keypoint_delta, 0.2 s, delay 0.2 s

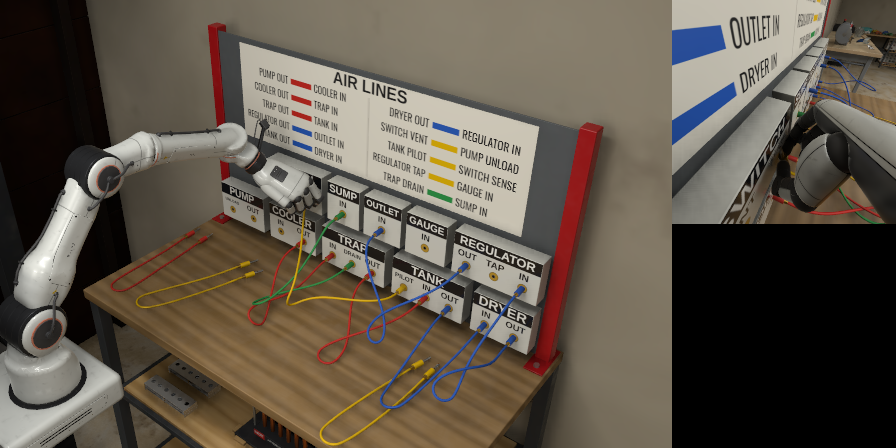R -80 1039 1776, 28 86 42, 83 0 -56, 2, tips 23 49 154, 27 80 157, 9 65 88, -14 61 79, -31 59 72. Base. Camera 1251, 0 53 85, 100 0 0

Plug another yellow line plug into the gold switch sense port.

R502499502494500502504501495t500494500i499507500m500500502r500500501l501500501 B500500500
